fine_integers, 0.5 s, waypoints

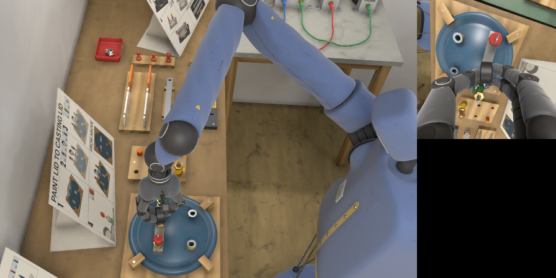R 657 100 142, 0 0 -100, 93 37 1, 17, tips 0 -21 176, 15 19 178, -15 19 178. Base. Camera 467 826 1389, 6 -63 -77, -98 -19 7
65732,9968,14155,17564,26025,78,1749,0,-2124,17602,1517,1858,17760,-1517,1892,17804,0,0,0

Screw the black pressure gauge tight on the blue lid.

65769,9949,15683,15878,27130,85,2679,0,-2678,17648,1517,2433,17823,-1517,2440,17855,5,-6,0
